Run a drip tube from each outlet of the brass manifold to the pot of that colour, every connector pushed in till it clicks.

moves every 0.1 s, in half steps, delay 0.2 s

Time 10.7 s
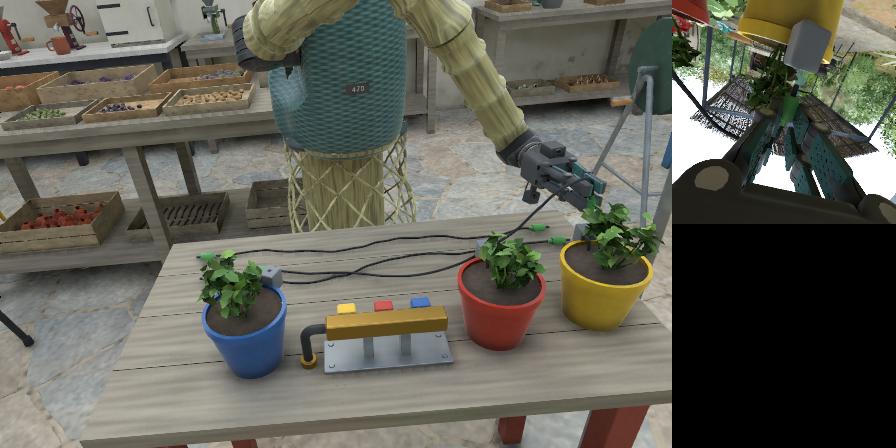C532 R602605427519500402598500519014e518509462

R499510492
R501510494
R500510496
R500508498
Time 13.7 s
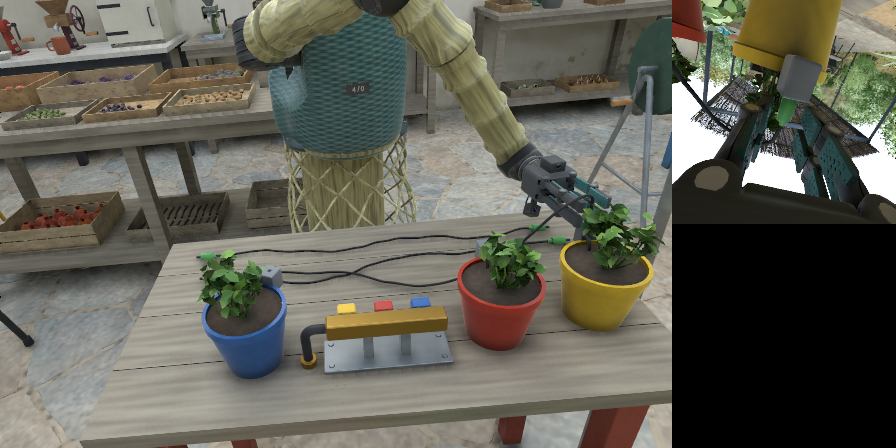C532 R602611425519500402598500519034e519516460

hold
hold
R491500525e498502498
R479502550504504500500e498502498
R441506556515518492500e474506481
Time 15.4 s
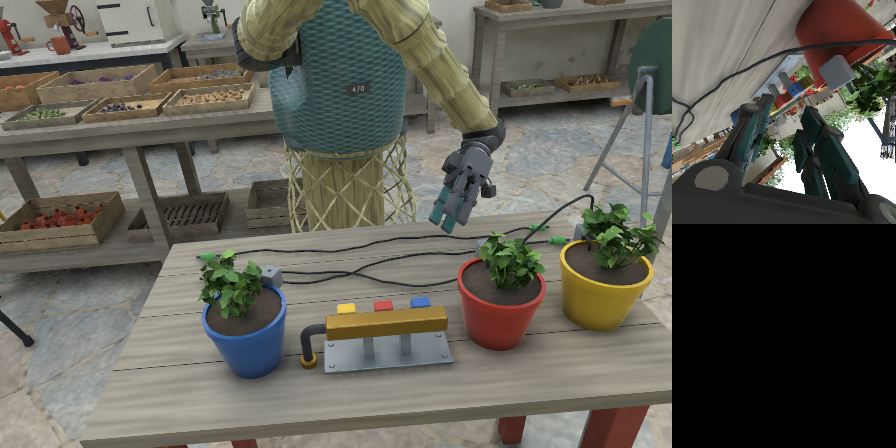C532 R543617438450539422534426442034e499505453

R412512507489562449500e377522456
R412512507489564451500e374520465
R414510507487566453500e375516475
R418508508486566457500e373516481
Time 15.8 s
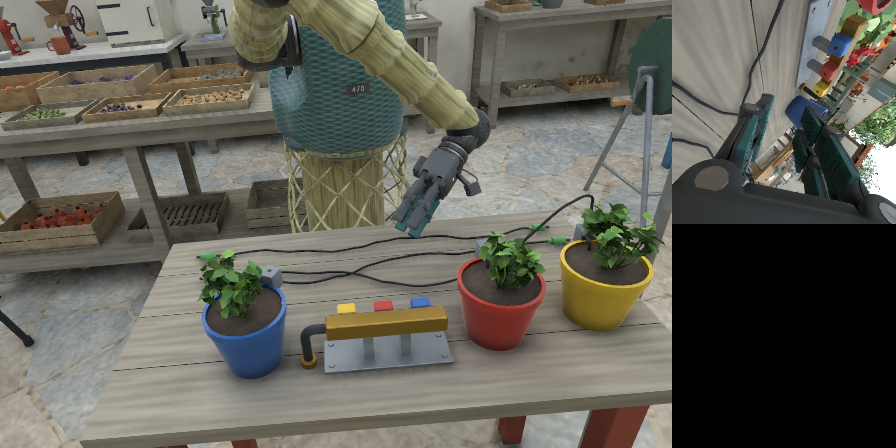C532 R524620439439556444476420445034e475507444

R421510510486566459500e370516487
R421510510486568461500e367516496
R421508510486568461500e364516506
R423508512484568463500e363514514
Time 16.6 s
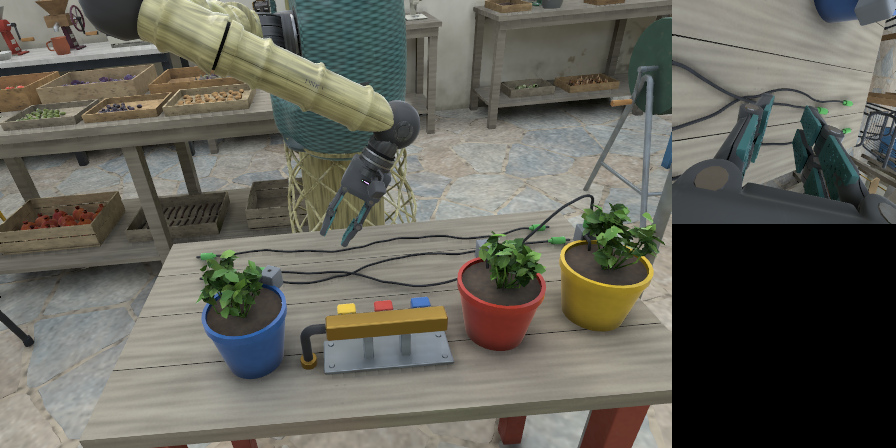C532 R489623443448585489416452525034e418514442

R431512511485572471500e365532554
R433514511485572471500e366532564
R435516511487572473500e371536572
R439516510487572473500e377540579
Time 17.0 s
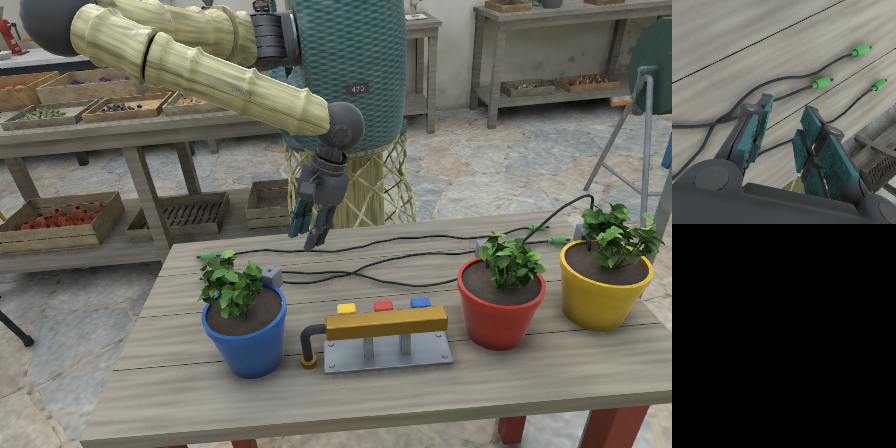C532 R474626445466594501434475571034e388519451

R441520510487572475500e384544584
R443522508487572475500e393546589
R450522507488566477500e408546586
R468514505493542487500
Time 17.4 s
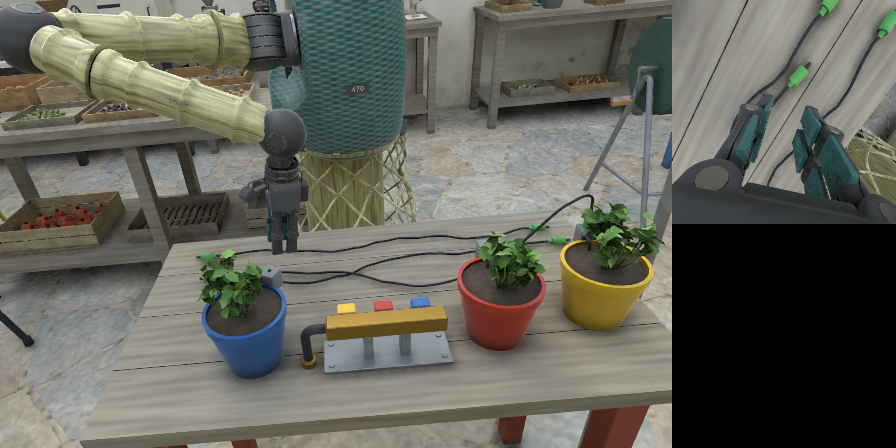C532 R460630447487599505478493597034e361528468

R488508503497518494500
R500502500498506498500
R500500500498504500500
R496500500498504500500
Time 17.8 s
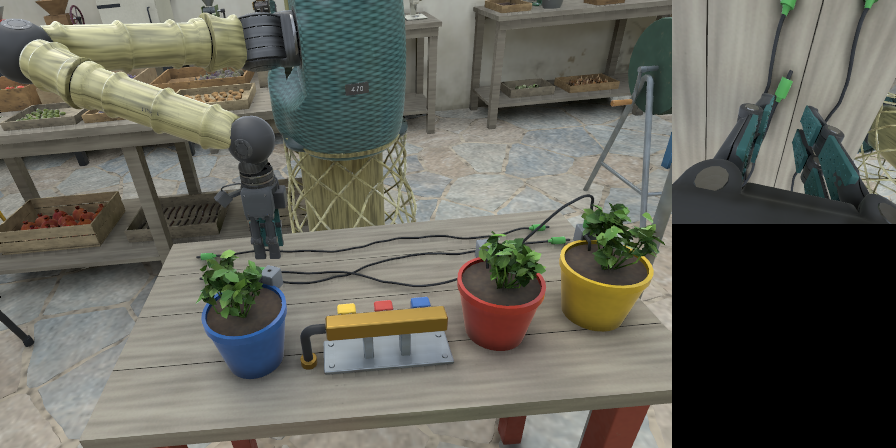C532 R454633447497600502505498600034e347534481

R498502500500504498500
R506504501e488534505
R510504503500502498500e485564508
R508506503500504496500e481578514
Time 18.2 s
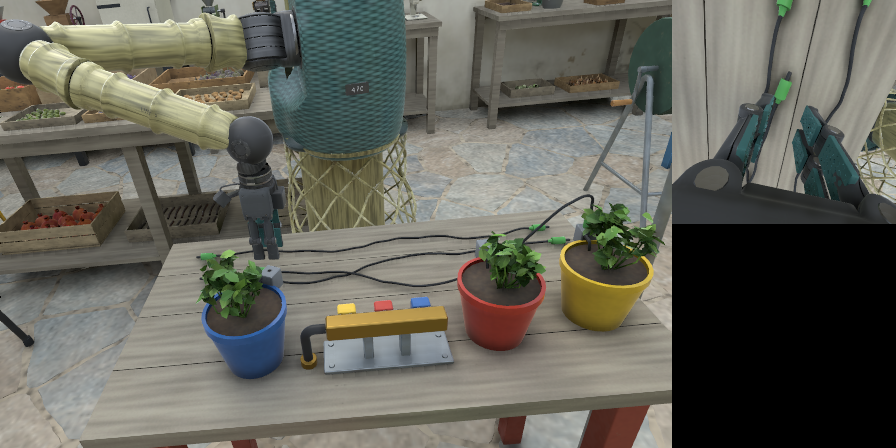C532 R454633447498600501508499600034e346535482

R500504500498506496500
R490500499498506498500
R484498500498508500500
R486500499
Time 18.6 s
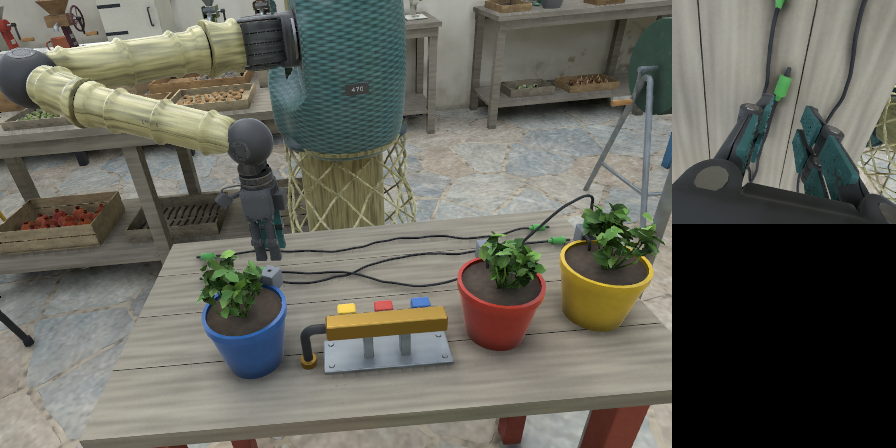C532 R454634448500600500511499599034e343547484

hold
hold
hold
R502498502
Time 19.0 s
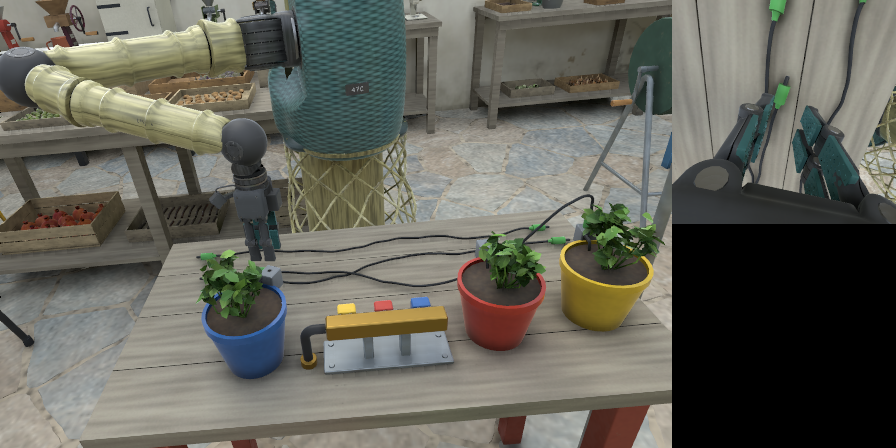C532 R452634447500600500514500599034e341547487

hold
R504500500500500500492e498512500
R508504499e500538498
R508506499
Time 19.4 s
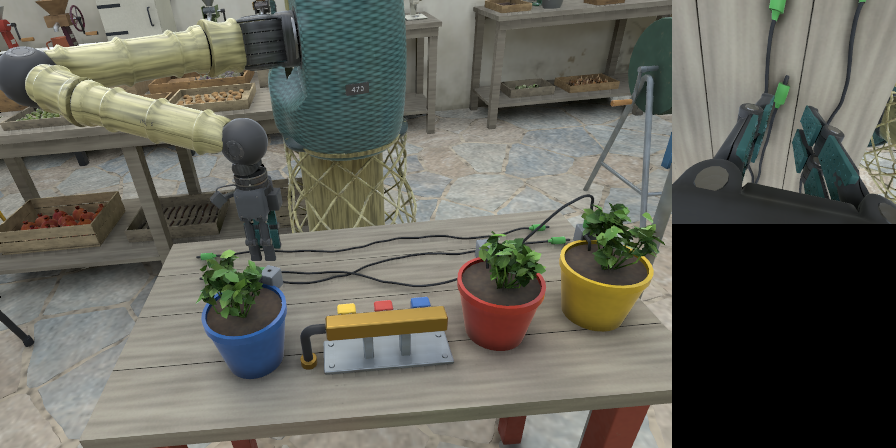C532 R452634447500600500514500599034e341547487

R504508500
R502504498
R498504498500502500500
R492504497500504500500
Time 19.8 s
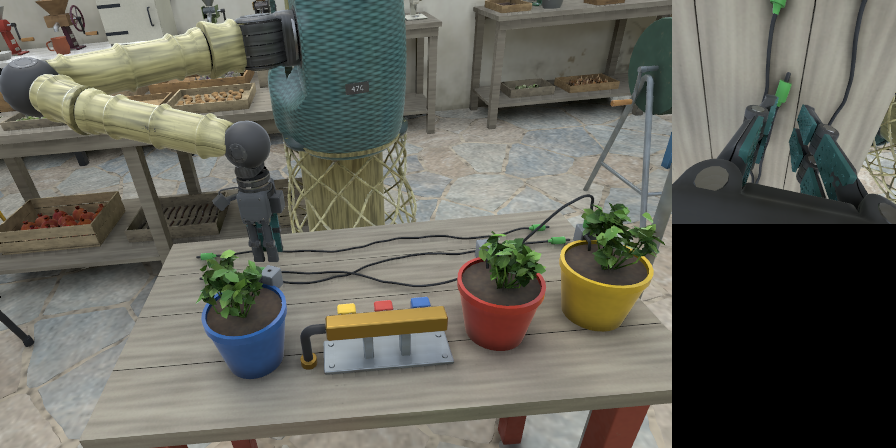C532 R453636447500600500514500599026e342552486

R489512495498506500500
R491522493e488658539
R496530496500504502500e491642531
R496532496e496612524
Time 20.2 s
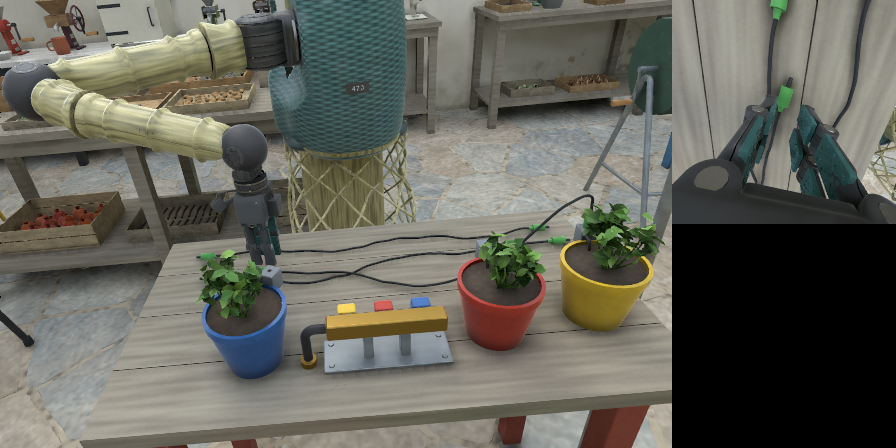C532 R452637446500600500517500599026e341555488

R494530499e496582522
R496524502e498554516
R501512508e499540512
R503502512e499536512
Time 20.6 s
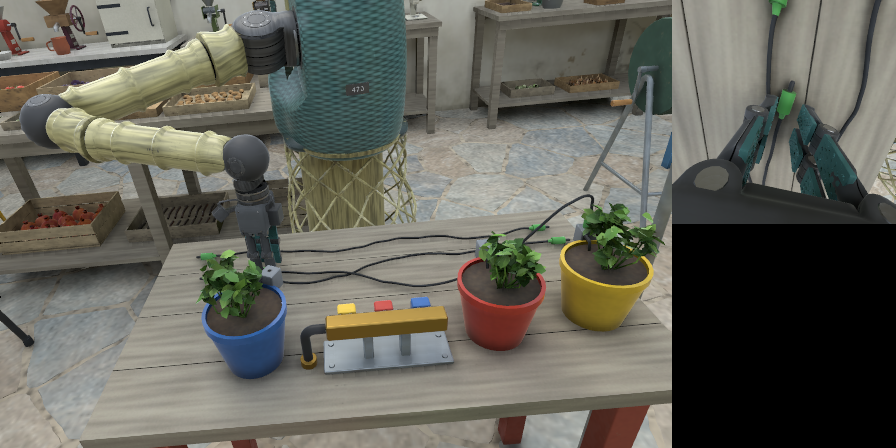C532 R452642446500600500518500598026e340572491

R503502512e497530512
R503504508e497518508
R502508504e498510504
R502510502
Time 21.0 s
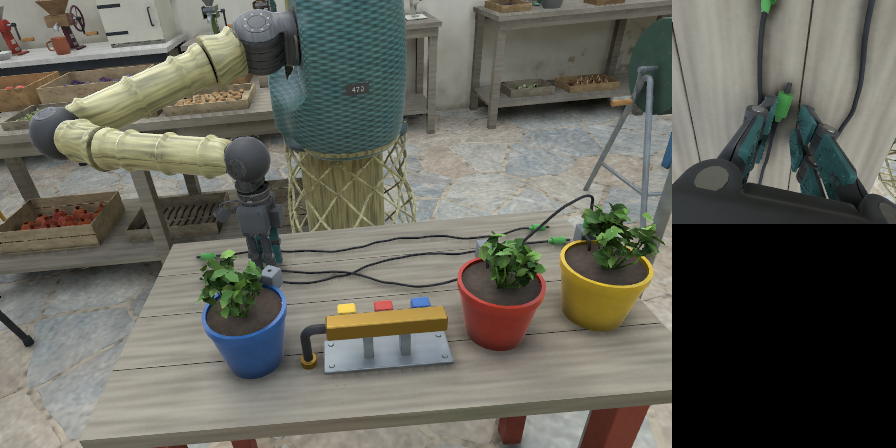C532 R452643448500600500518500598026e340580494

R502510504
hold
hold
R502500500500500500474
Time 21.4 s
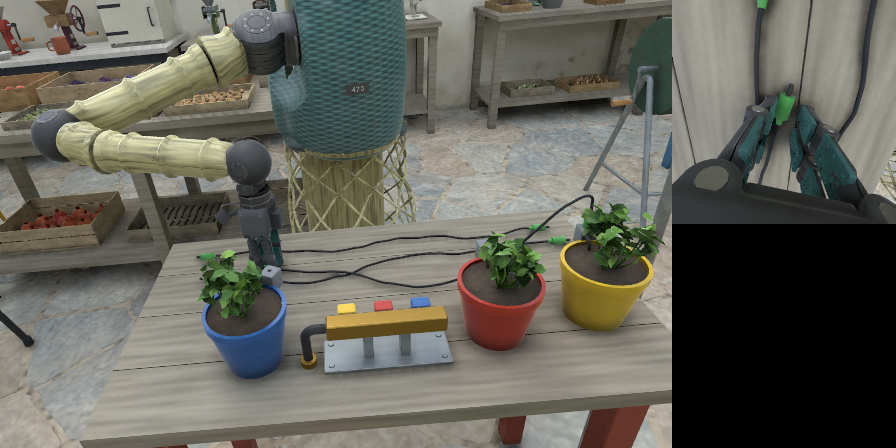C532 R452645448500600500518500598026e340581494

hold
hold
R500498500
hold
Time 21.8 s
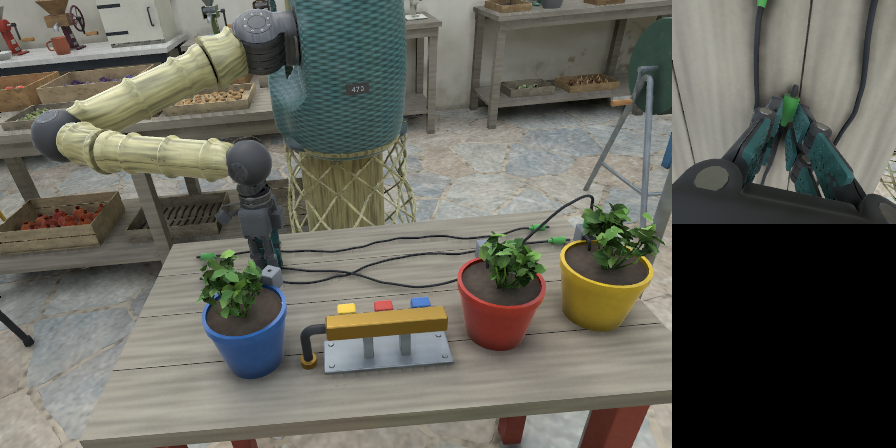C532 R452645448500600500518500598015e340581494

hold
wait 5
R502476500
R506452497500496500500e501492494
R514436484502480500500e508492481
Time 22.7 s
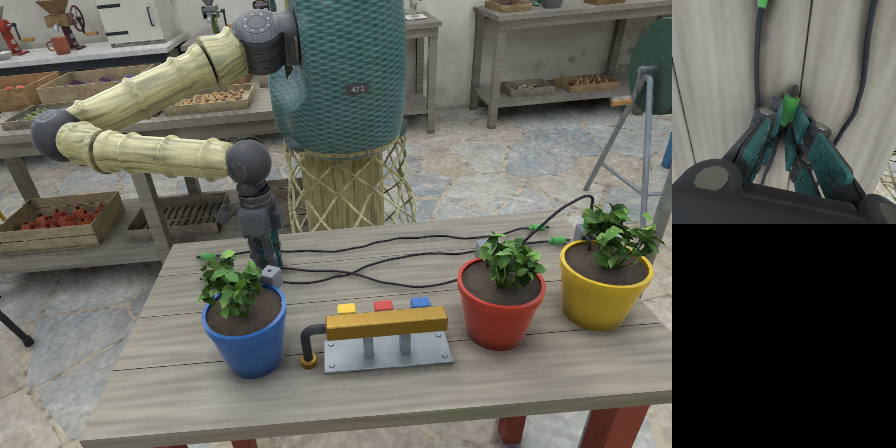C532 R452645448500600500518500598014e340581494

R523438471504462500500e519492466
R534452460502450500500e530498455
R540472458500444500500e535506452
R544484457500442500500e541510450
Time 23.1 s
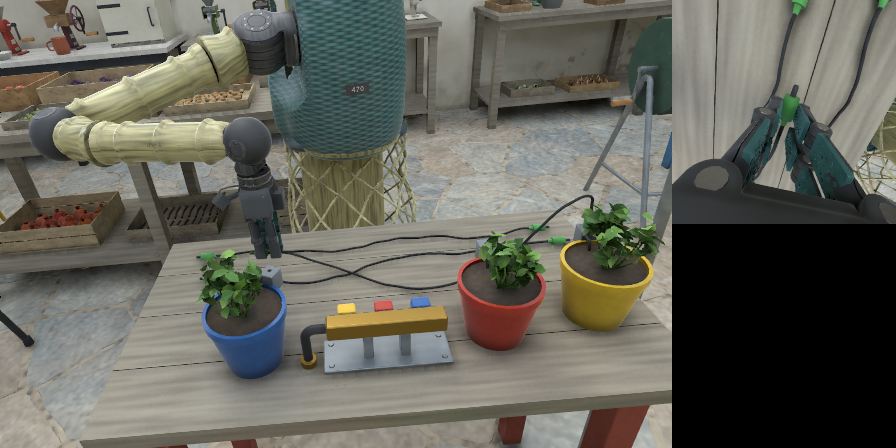C532 R455632444501600501499499600016e342579490

R546488457500442498500e543510451
R546492457498442500500e541510454
R546494457498442500500e545508453
R548496457498442500500e544506455
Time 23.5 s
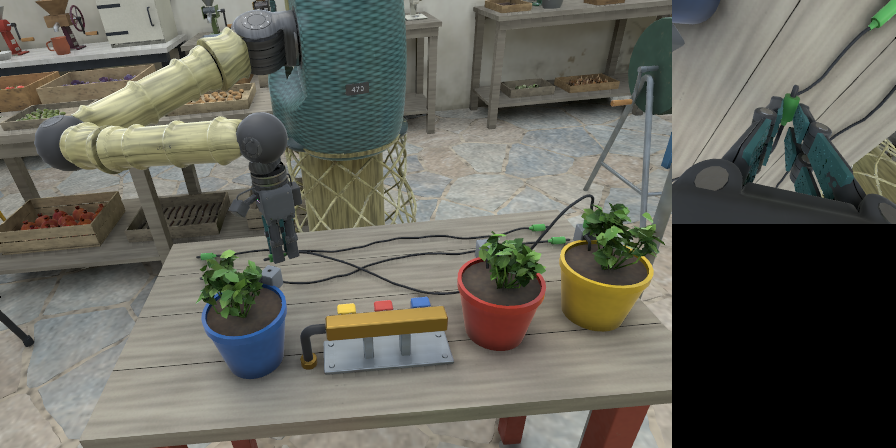C532 R465628435501600502457499590014e351581479

R548498457498442500500e546508457
R548498459498442500500e548502457
R548498459498442500500e548502459
R550498459496442500500e546500461
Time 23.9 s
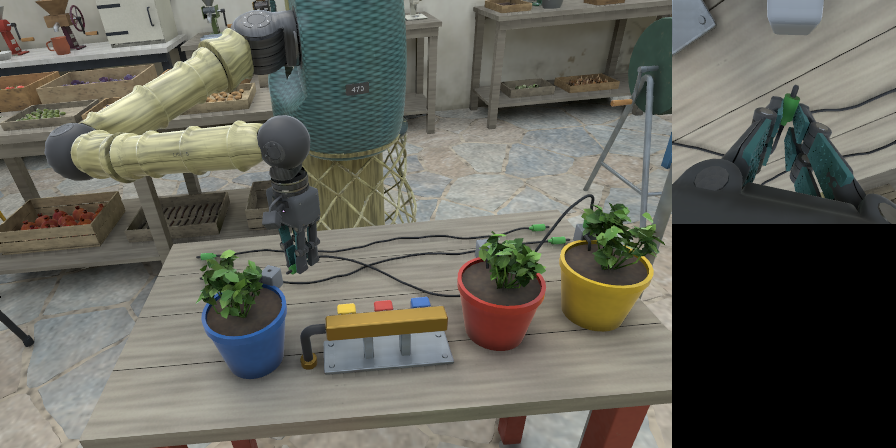C532 R475628425501600502422499563014e361582469

R548498459496444500500e548500463
R546498459498446500500e547498465
R544498463498448500500e545496467
R535498472498458500500e534498476
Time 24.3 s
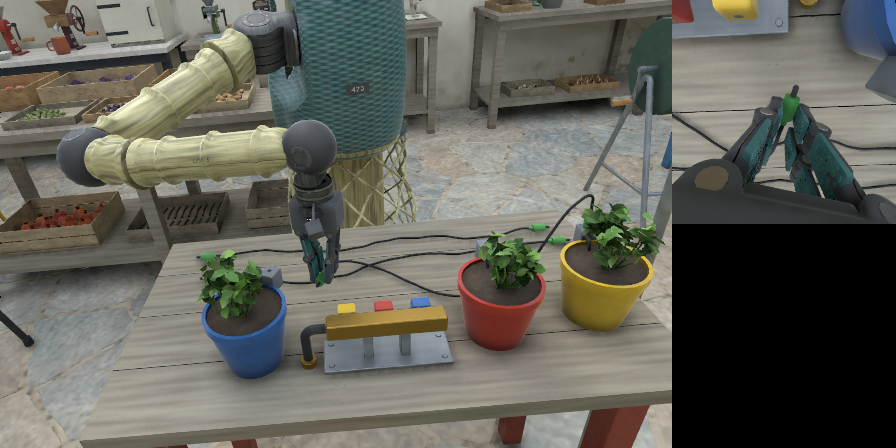C532 R485627416500600501403500525014e372582460

R524498481498472500500
R511498489498486500500
hold
hold
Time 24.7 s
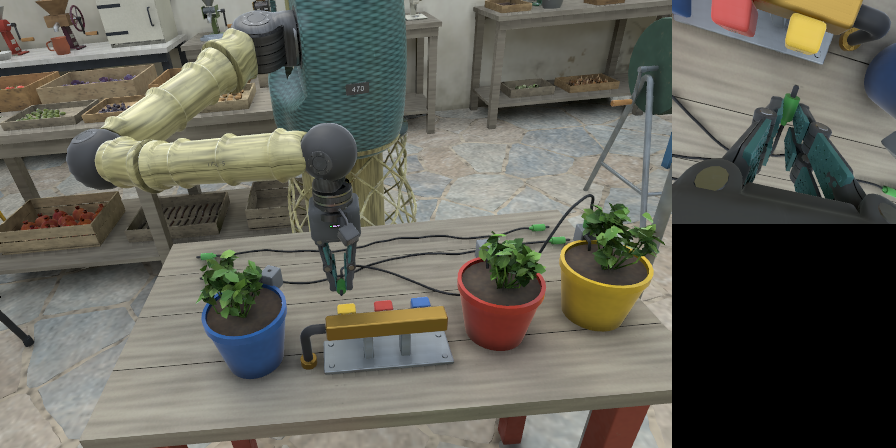C532 R492627411500600500400500498014e380582455

R500500502
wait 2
R500498500504500500500
R500498500508500499500
R500498500510500501500
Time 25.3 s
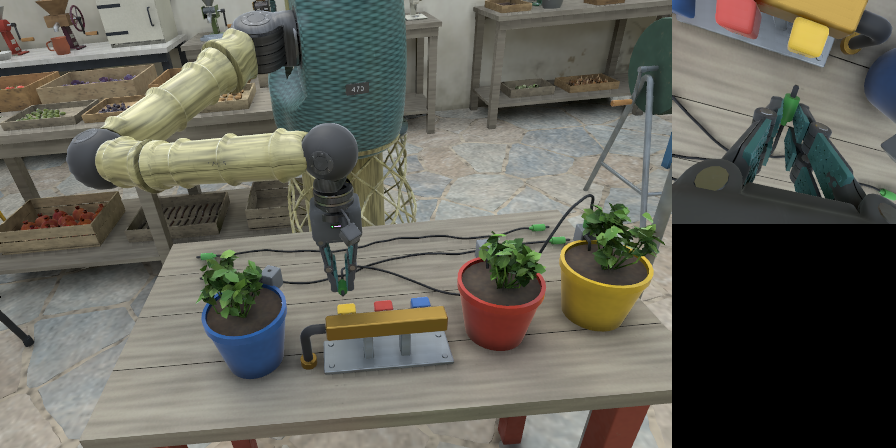C532 R492627411500600500400500497014e380582455

R500498500508500501500
hold
hold
hold
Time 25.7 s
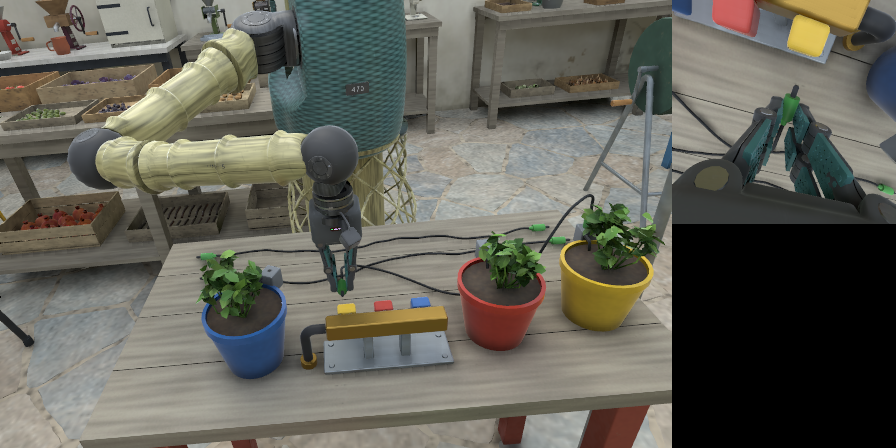C532 R492627411500600506400500497014e381581454

R505494489
R508490479e515498490
R506494477e513502493
R502502482e510504495
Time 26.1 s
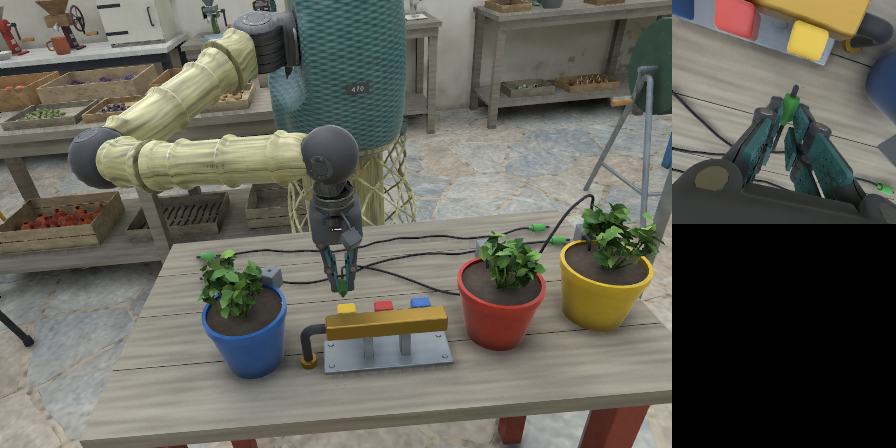C532 R493626409500600506400500497014e382581453

R502506484
R503508488
R503508492
R501508492
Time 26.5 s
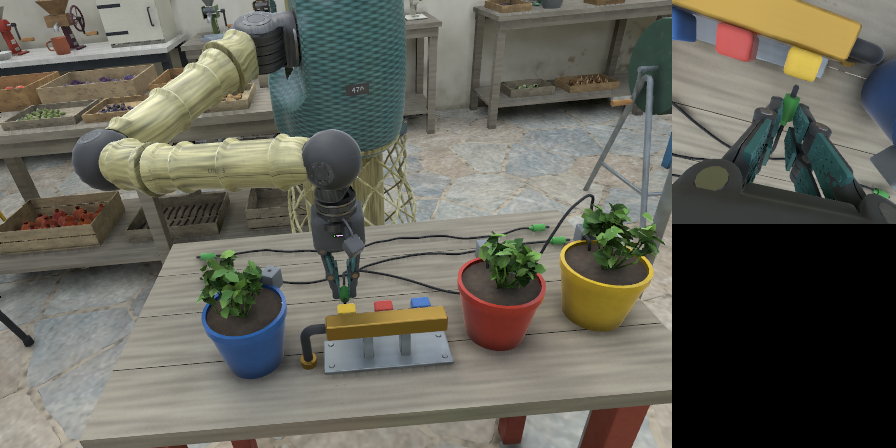C532 R493627405500600506400500497014e384581452

R501504492
R501502492
R501500494
hold
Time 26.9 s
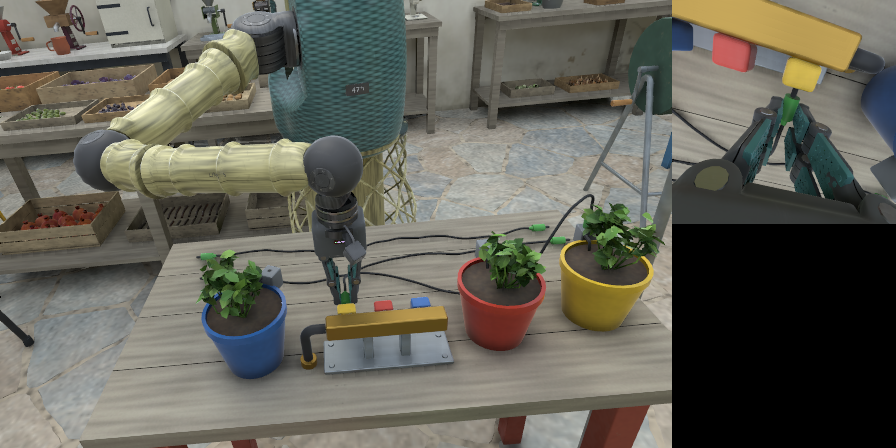C532 R493628403500600506400500497014e385582452

hold
R501496490
R500496482
R502496476
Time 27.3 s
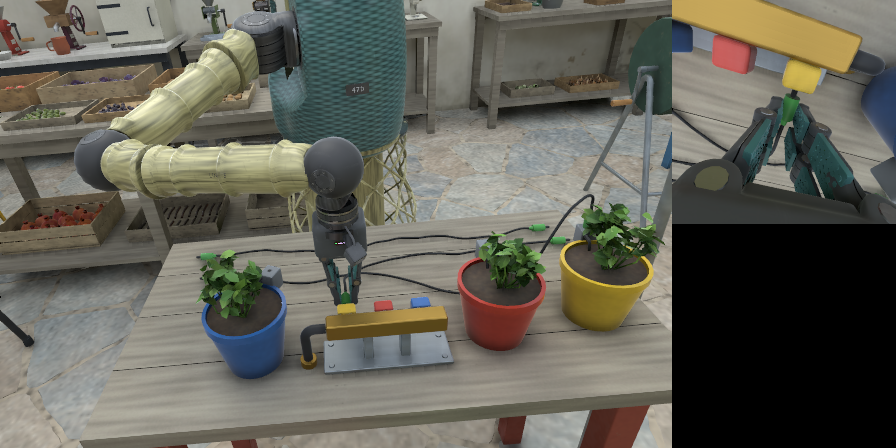C532 R493628403500600507400500497014e385581452

R502496476e508504497
R502498476e508504497
hold
R502498478
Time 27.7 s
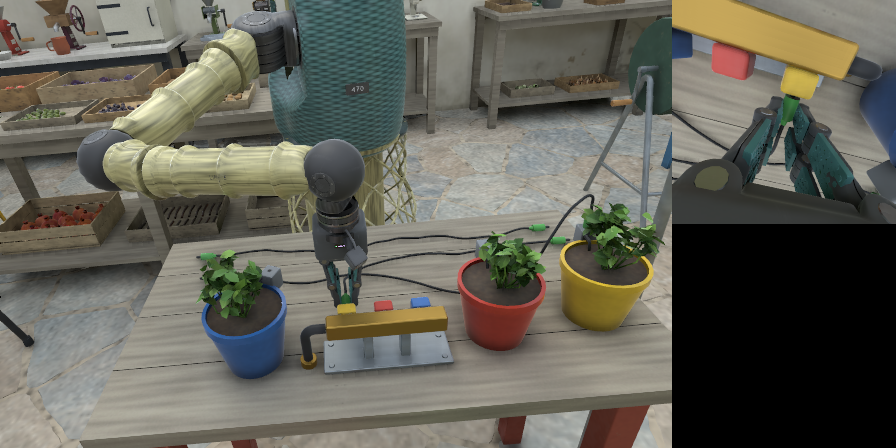C532 R494628402500600509400500497014e387582451

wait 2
R502500476
R501500474
R500500478
hold
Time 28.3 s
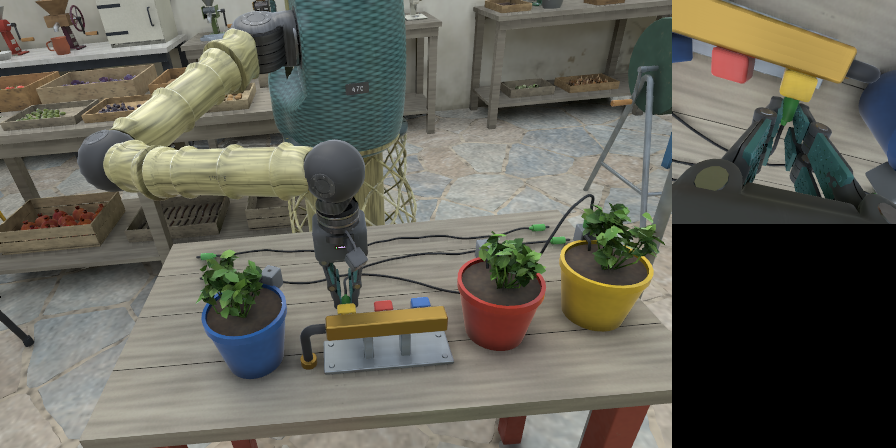C532 R494628400500600509400500497014e387582451

hold
R499500488
R500500496
R500500498
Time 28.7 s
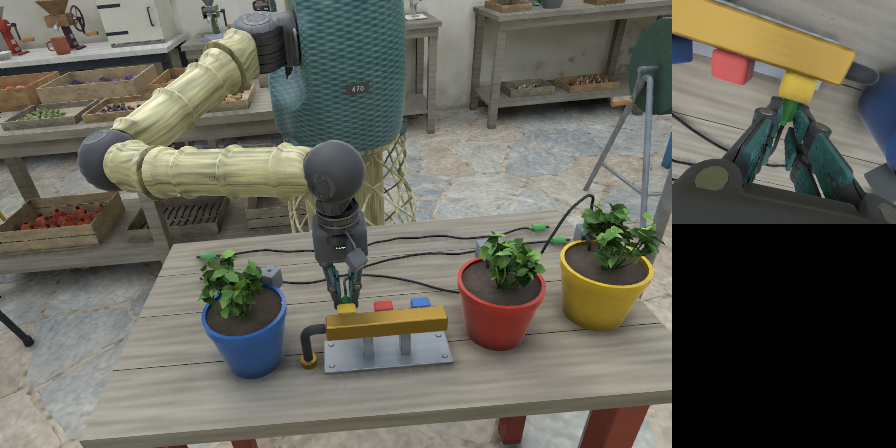C532 R494628400500600509400500497014e387582451

R500500502496502500520
hold
hold
hold
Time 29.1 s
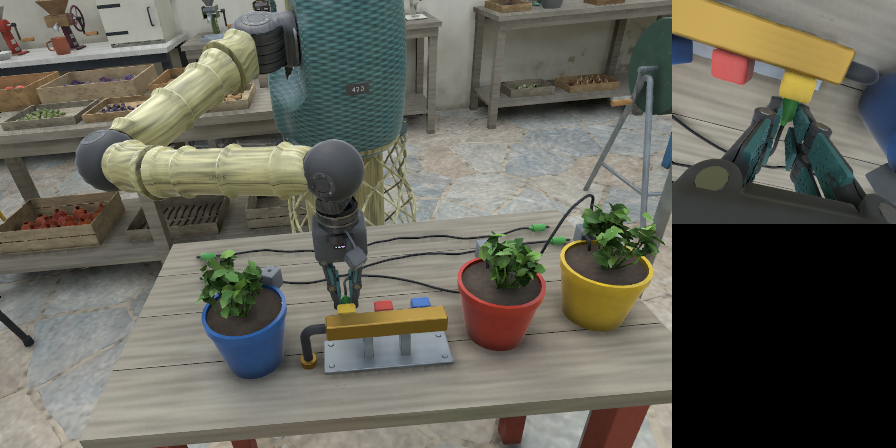C532 R494628401500600507400500498021e386581451

hold
hold
R500474500e500492498
R494448505500504500500
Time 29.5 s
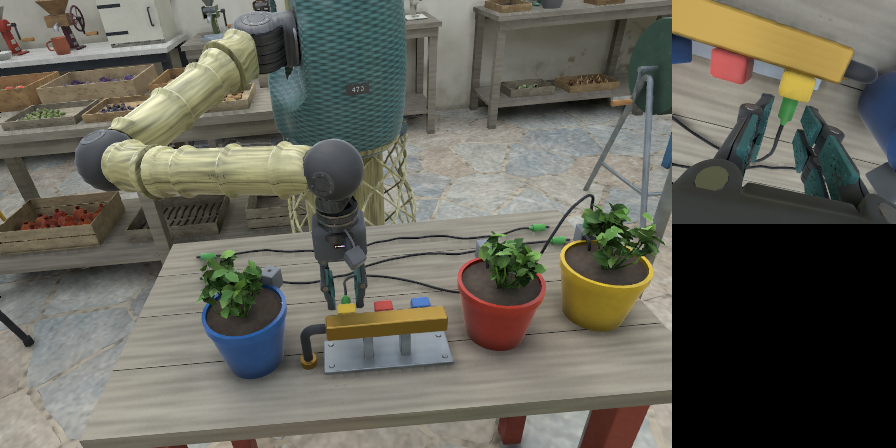C532 R493628401500600506400500498034e386581451

R473438529500526498500e461450512
R448448558498548498500
R426472578498564500500
R416498585500570500500e403494570
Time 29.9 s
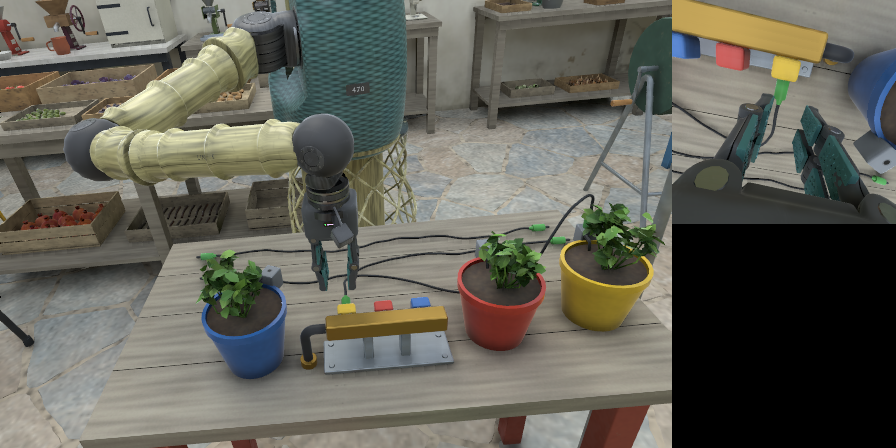C532 R489618404501600506401500511034e382576452

R410516580502574500500e398502583
R401524574502574500500e401500591
R396526567500574502500e403494596
R392528561500574502500e410488602
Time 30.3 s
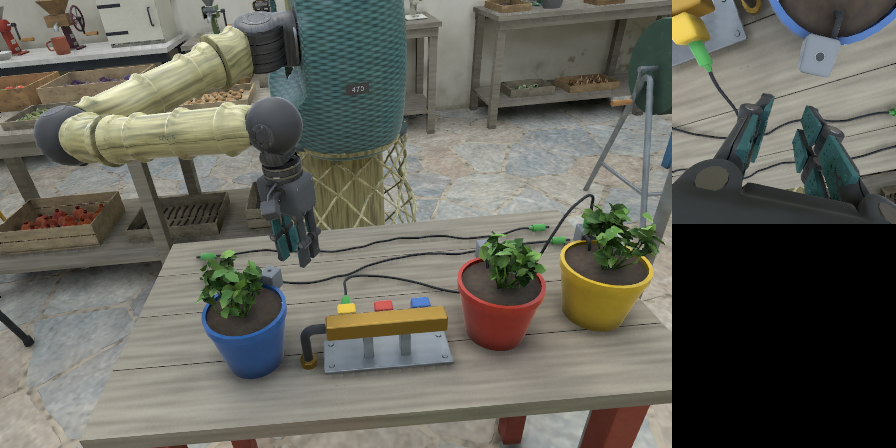C532 R471618421503600503419501559034e362572466

R391532555500572502500e415484607
R391534551500572502500
R394538549500572504500
R404540546502568504500
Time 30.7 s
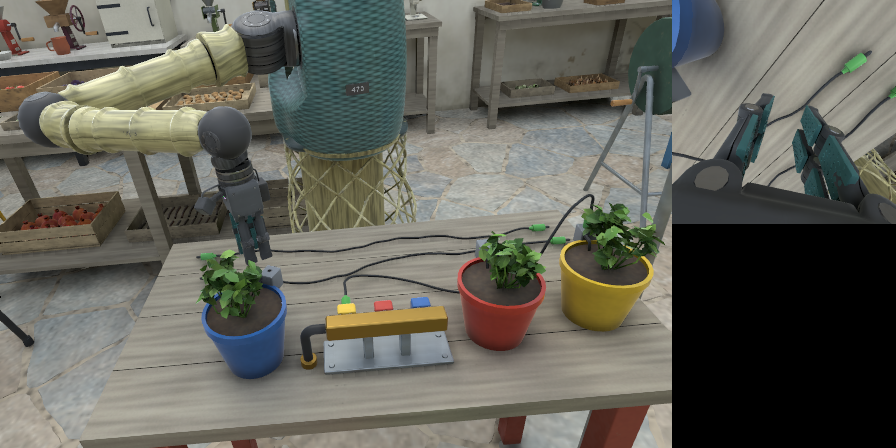C532 R447625434503600501462500592034e342570488

R427534536500554502500
R450524523500536502500
R475514513500518502500
hold
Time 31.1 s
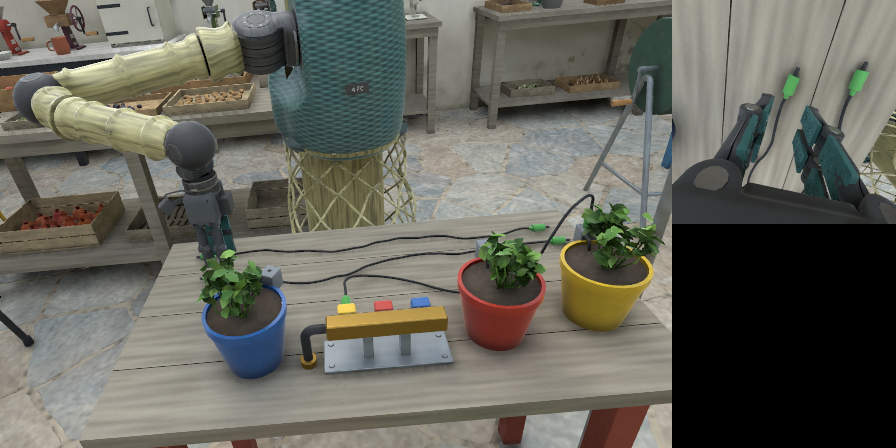C532 R429632442501600500506500600034e329564508

hold
hold
R502514496
R501528492
R501536492
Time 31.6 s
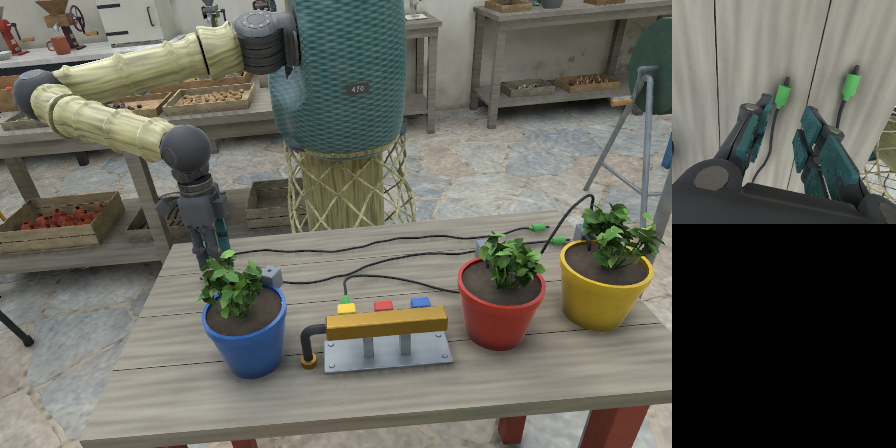C532 R426634443500600500511500599034e328563512

R501536494500498500500e505518493
R504532498
R504526502
R500514502500500500500
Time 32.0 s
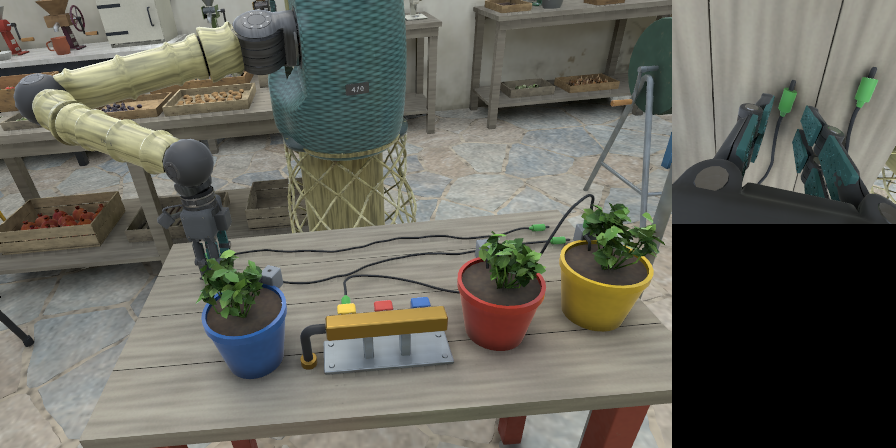C532 R427641441500600500510500599034e329566510

hold
R500498500
R502498500500500500466
hold
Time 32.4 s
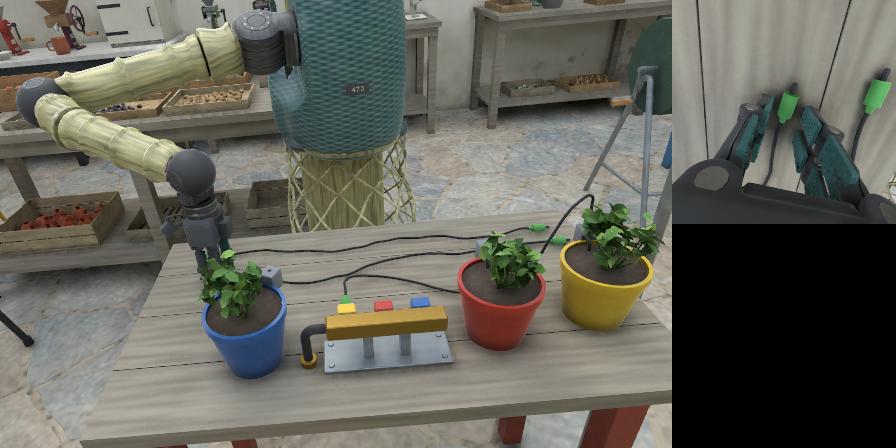C532 R427645442500600500510500599034e329567510

hold
hold
hold
hold
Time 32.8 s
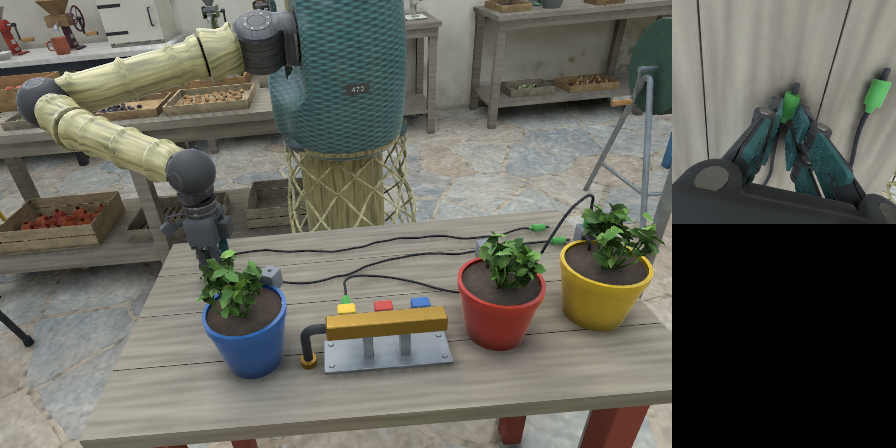C532 R427644442500600500510500599015e329567510

hold
hold
R502474500
R504448498498500496500
R511426491494504481500
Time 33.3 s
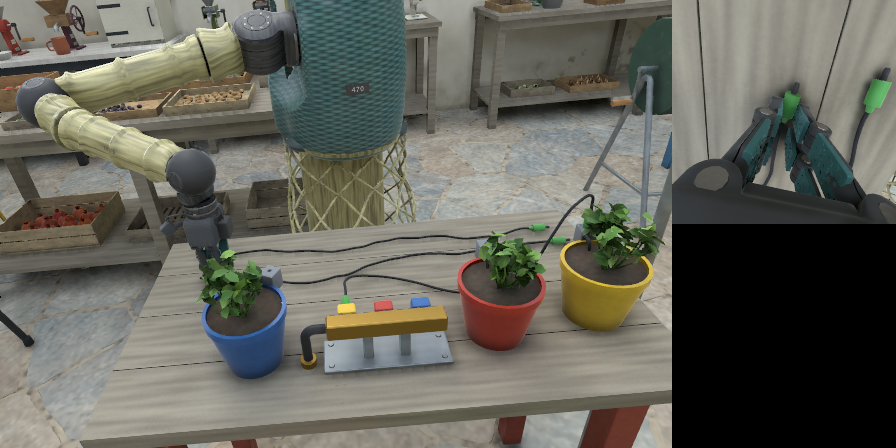C532 R427644442500600500510500599014e329567510

R518418482488506463500
R524428475485508449500
R529444471482510444500
R533454468480512442500
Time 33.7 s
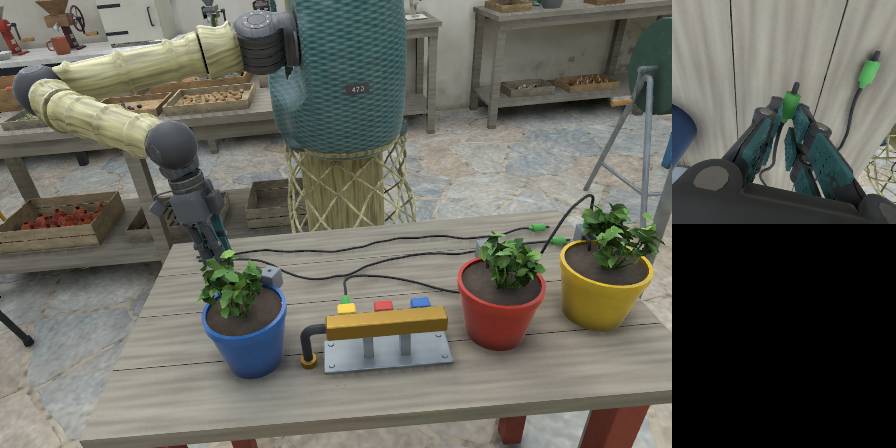C532 R430628439518598494513504599014e326561516

R533456468478514442500
R531458469476516442500
R533460468476518444500
R535464466476520446500
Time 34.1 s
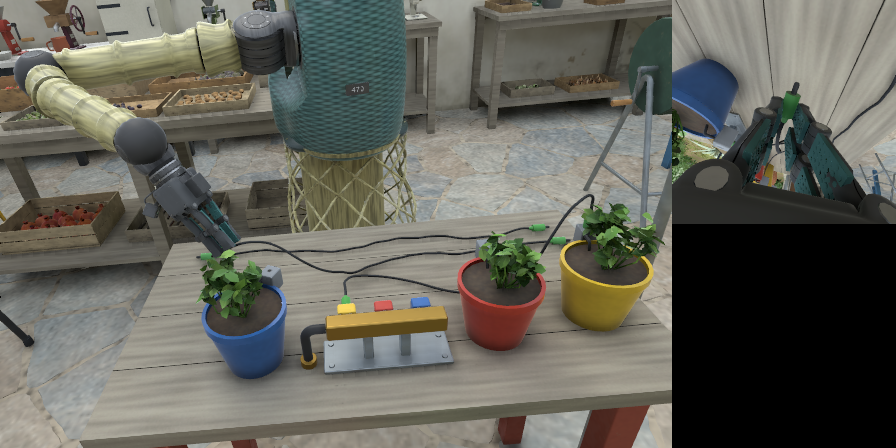C532 R437619432555581478525510596014e321555529

R537464466474522446500
R537468468477524450500
R535470470479526456500
R535472470482528460500
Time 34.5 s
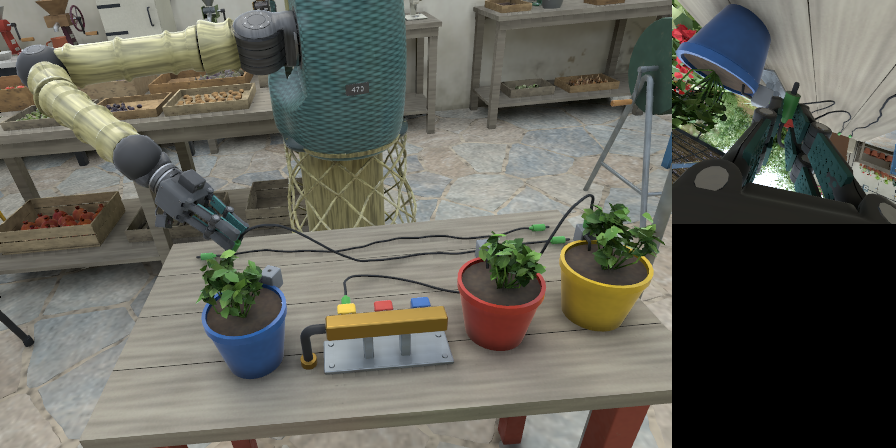C532 R444611425576549457543512589014e320553535

R537474468482532464500
R541474466484536465500
R544478461484542465500
R544482461485542471500e528558425
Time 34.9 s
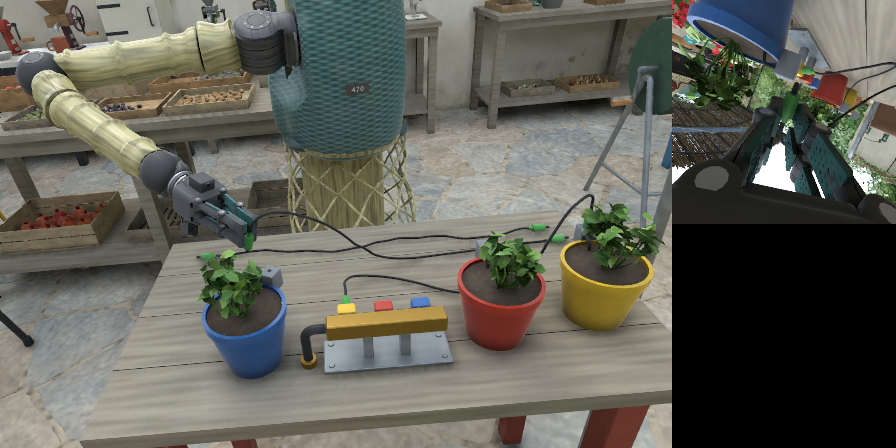C532 R452605418574521436564508576014e321556531

R535488468488536479500e529554431
R524494477493528487500
R515498488495514494500
R506500497
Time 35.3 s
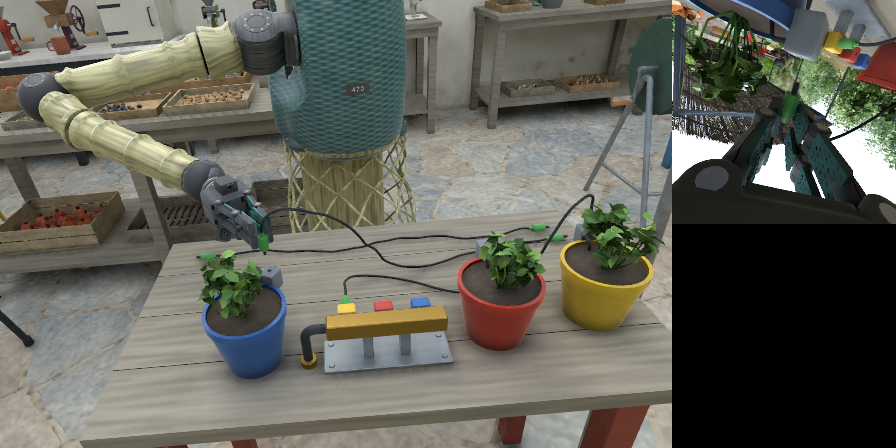C532 R460601411556502417583500556014e326566517

R502500502
hold
hold
hold
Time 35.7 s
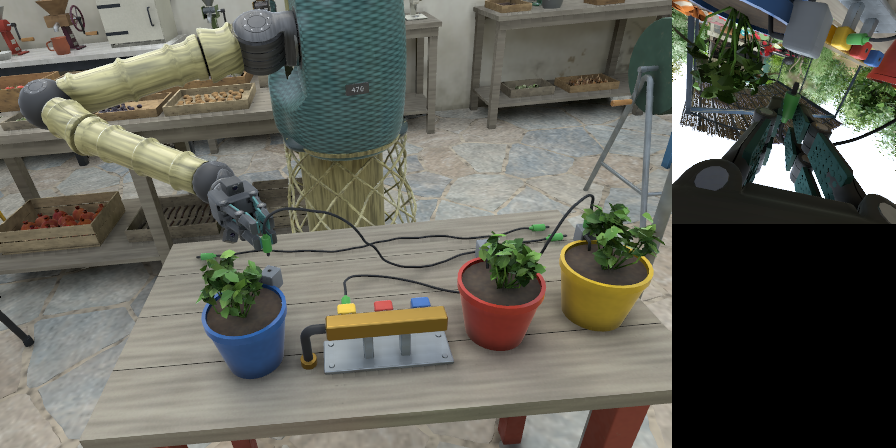C532 R461601410553500415585500553014e328568513

hold
hold
R496512498
R492524497
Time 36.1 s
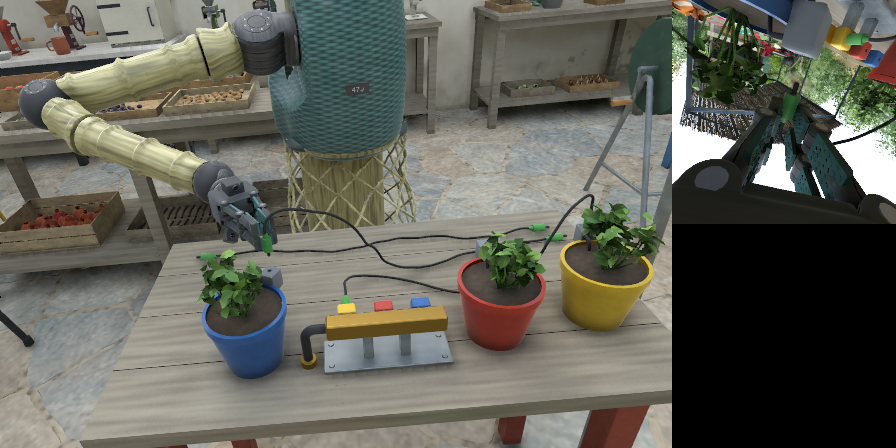C532 R461601410553500415585500553014e328568513

R496526496
R501520494
R503516492
R505512491
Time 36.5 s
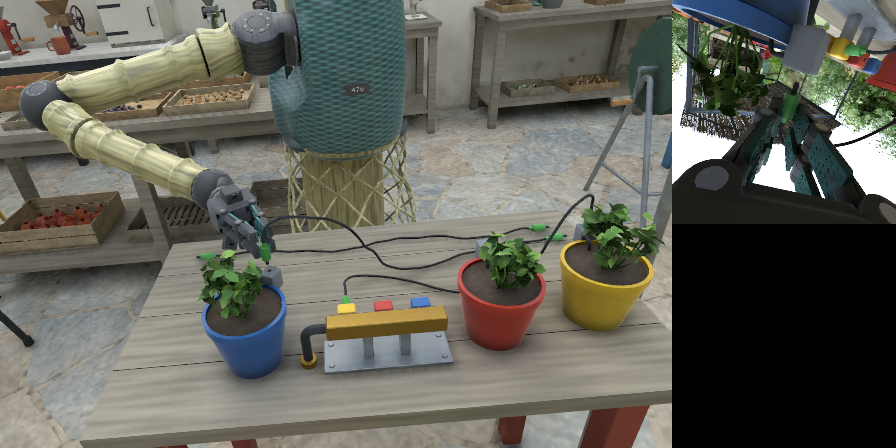C532 R460606409553500415585500553014e328569513

R505510493
R504508496
R502510496
R502514496
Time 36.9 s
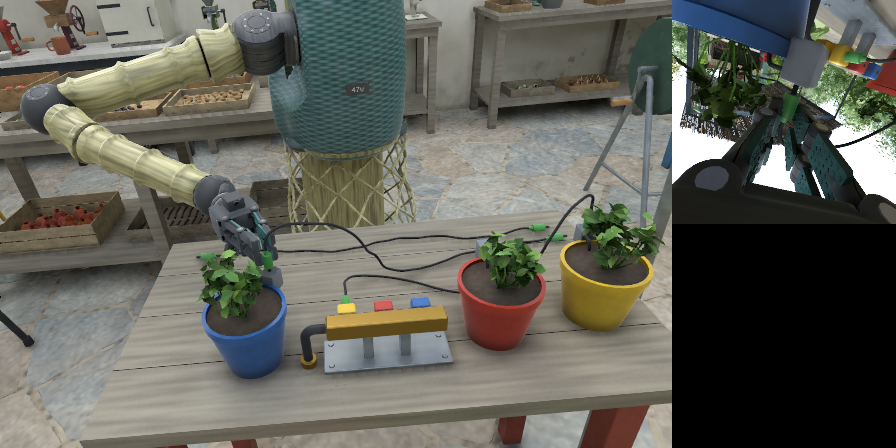C532 R461608408553500415585500553014e329571511

R504514496
hold
hold
R504506496
R504498496
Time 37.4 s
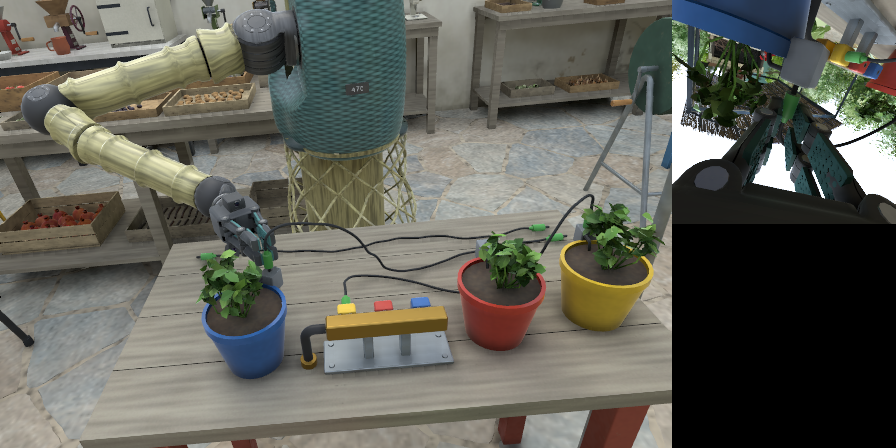C532 R461608408553499415585500553014e329571511

R502492498
R498492502
R498498504
R500504502
